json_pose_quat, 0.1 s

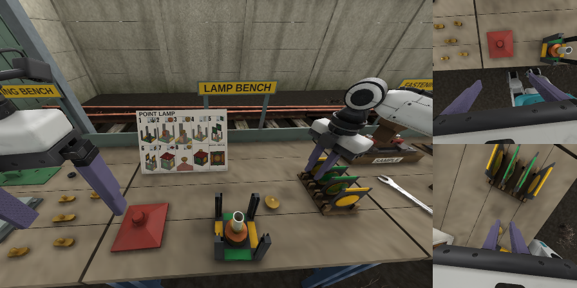R 429 -382 182, 2 2 -100, -97 -23 -2, 26. L 310 199 315, 0 0 -100, 0 -100 0, 128. Base. Head -9 37. Camera 156 -13 545, 79 -12 -61, -15 -99 0
{"right": {"position": [0.429, -0.382, 0.182], "rotation": [0.013, -0.784, 0.620, -0.002], "gripper": 0.026}, "left": {"position": [0.310, 0.199, 0.315], "rotation": [0.000, 1.000, 0.000, 0.000], "gripper": 0.128}, "base": [0.000, 0.000, 0.000], "head": [-0.151, 0.650]}

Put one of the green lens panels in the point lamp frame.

{"right": {"position": [0.446, -0.438, 0.176], "rotation": [0.011, -0.745, 0.667, -0.009]}, "left": {"position": [0.310, 0.199, 0.316]}, "head": [-0.152, 0.651]}
